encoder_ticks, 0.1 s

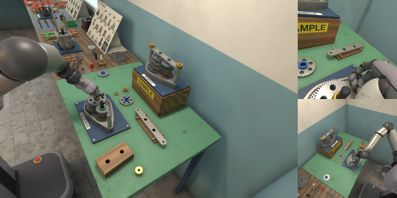R joints 134 30 46 129 72 76 -11, 463 -89 119, 38 23 -90, 43 -90 -5, 24, tips 14 14 90, 14 64 92, 5 37 62, -9 34 55. Torso joints 661. Base. Camera 301 -685 636, 46 59 -67, 84 -54 10
3570,2388,2577,3520,2865,2918,1925,24,14,14,90,14,64,92,5,37,62,-9,34,55,661,0,0,2048

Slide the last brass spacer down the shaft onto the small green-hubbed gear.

3612,2369,2627,3445,2970,2943,1846,24,14,14,91,14,64,92,5,37,62,-9,34,54,661,0,0,2048
